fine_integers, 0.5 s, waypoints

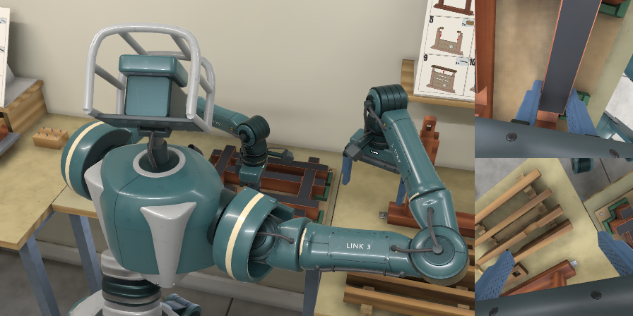R 310 -333 233, 0 0 -100, 0 100 0, 110. L 335 -14 41, 0 0 -100, -94 -34 0, 30. Base. Camera -558 -625 948, 65 48 -58, 58 -81 -2
31016,-33307,23339,3,-31414,-10,11000,33520,-1396,4072,25709,-18046,0,3049,0,0,0

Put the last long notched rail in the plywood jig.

30991,-33276,23359,4,-31414,-8,11000,33425,-1397,3151,25696,-18065,6,1639,-13,-3,1
